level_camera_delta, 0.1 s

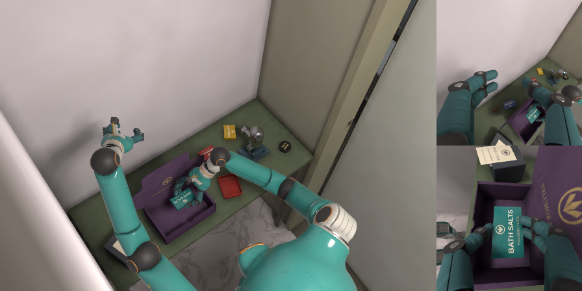R -89 1541 737, -57 76 -32, -61 -13 78, 41, tips 0 -33 145, 12 24 146, -12 27 146. L -249 1157 777, 6 59 81, 100 0 -7, 40, tips 0 29 146, 12 -27 147, -12 -27 147. Base. Camera 1660, 2 85 53, 100 -3 0

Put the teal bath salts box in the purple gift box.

R498500499500500500485t500528491i500479493m500477492 L500500500500500500501t500500500i500500500m500500500
